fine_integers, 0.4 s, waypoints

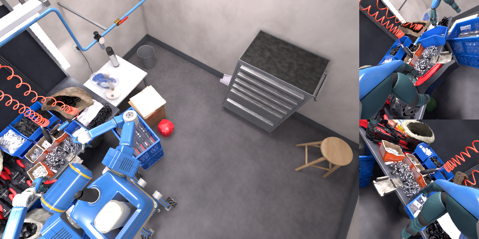R 498 -142 167, 0 0 -100, 93 36 0, 96, tips 15 -12 123, 21 106 124, 4 106 125. L 476 210 177, 0 0 -100, -82 57 0, 45, tips 15 -19 124, 21 -82 125, 4 -76 126. Base. Camera -360 -236 1559, 25 -33 -91, -81 -59 -1
49764,-14203,16700,17813,25851,37,9600,1508,-1207,12306,2121,10568,12424,405,10636,12531,47578,20971,17682,14520,-27854,10,4502,1536,-1856,12408,2112,-8159,12525,405,-7556,12556,0,0,0

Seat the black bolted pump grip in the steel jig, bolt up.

49746,-14201,16599,17805,25849,69,9317,1508,-407,12406,2121,9767,12524,405,9786,12531,47482,18936,17448,13226,-28484,5,3031,1761,-4646,11619,2023,-6282,12239,476,-6443,12201,-5,9,0
